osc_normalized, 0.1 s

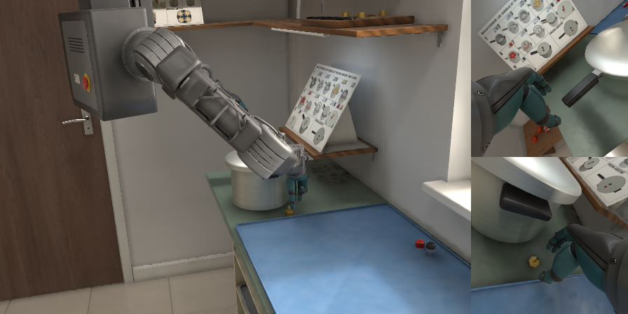R 522 -126 50, 0 0 -100, 77 64 0, 54, tips 15 12 124, 24 81 126, 6 82 125, -10 40 66. L 565 324 245, 1 0 -100, -87 49 -1, 60, tips 15 -9 124, 21 -84 125, 4 -84 125, -12 -85 122. Base. Camera -391 -1279 687, 49 82 -31, 85 -53 -6

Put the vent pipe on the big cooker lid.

[-0.029, 0.020, -0.060, -0.003, 0.006, -0.007, 0.08, 0.000, 0.019, 0.000, 0.000, -0.016, 0.000, 0.000, -0.016, 0.000, 0.000, 0.000, 0.000, 0.000, 0.000, 0.000, 0.000, 0.000, 0.000, -0.25, 0.000, 0.000, 0.000, 0.000, 0.000, 0.000, 0.000, 0.000, 0.000, 0.000, 0.000, 0.000, 0.000, 0.000, 0.000]
